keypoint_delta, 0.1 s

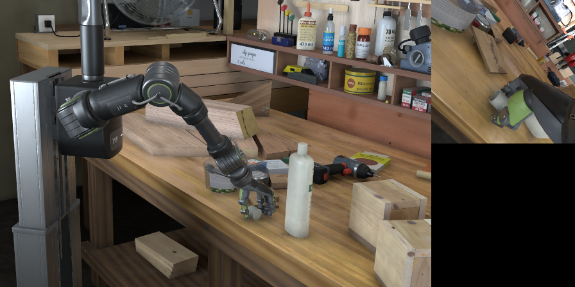R 140 710 1682, 5 100 -6, 80 -1 60, 50, tips 16 17 113, 24 83 114, 6 83 114, -11 83 111, -28 82 98. Camera 731, 1 29 96, 100 -3 0

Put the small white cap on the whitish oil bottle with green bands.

R511500487479499529480499528t500500500i500500500m500500500r500500500l500502500
